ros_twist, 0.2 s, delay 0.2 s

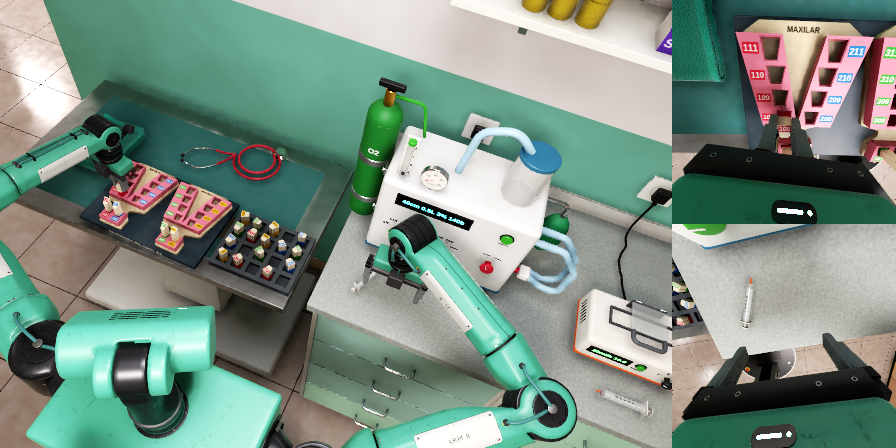R 512 -263 257, 0 0 -100, 0 -100 0, 110. L 606 554 79, 0 0 -100, -18 -98 0, 20. Camera -79 -243 1248, 57 13 -81, 36 -93 11

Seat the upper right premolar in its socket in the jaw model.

right_twist: {linear: {x: 0.000, y: 0.000, z: 0.000}, angular: {x: 0.00, y: 0.00, z: 0.00}}
right_gripper: {position: 0.110}
left_twist: {linear: {x: -0.001, y: -0.006, z: -0.022}, angular: {x: 0.00, y: 0.00, z: 0.00}}
left_gripper: {position: 0.015}
